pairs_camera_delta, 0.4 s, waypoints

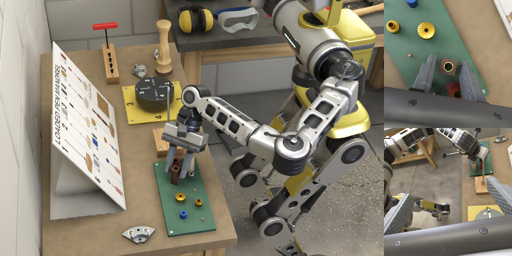R -40 -387 1570, 36 91 -20, -92 31 -22, 110. L -43 114 1512, -26 93 25, -88 -33 33, 34. Base. Camera 1146, 3 -75 -66

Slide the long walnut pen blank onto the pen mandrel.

L: position x=+0 y=-3 z=-3 grip=-34 | base forward=+0 left=+0 turn_left=+0.0
